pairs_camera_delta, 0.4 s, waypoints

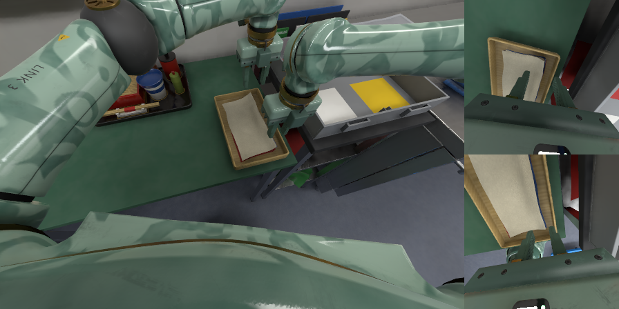R 125 -64 423, -1 43 90, 96 -23 12, 30. L 71 -234 495, 0 44 90, 96 -25 12, 47. Base. Head 6 64. Camera 440, 0 -44 -90

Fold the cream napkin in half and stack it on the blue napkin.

R: position x=-1 y=-13 z=-28 rotation rx=+0.0 ry=+0.4 rz=-0.2 grip=+7 | L: position x=-46 y=-6 z=-61 rotation rx=+0.2 ry=+0.5 rz=+0.8 grip=+13 | base forward=+0 left=+0 turn_left=+0.0 | head pan=+0.0 tilt=-0.1
